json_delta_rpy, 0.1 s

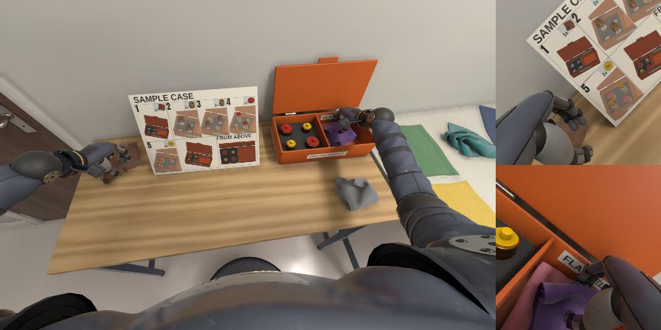R 638 -471 908, 16 0 -99, 99 0 16, 31, tips 15 24 124, 24 69 125, 6 70 125, -10 40 66, -21 39 59. L 499 349 993, 9 -3 -100, -96 27 -9, 29, tips 15 -25 125, 24 -68 125, 6 -68 125, -10 -40 66, -21 -39 59. Base. Head -8 58. Camera 118 -10 1525, 52 -7 -85, -14 -99 0

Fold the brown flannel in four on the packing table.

{"right": {"position": {"x": -0.1, "y": 0.0, "z": 3.3}, "rotation": {"roll": 0.0, "pitch": 0.3, "yaw": 0.0}}}
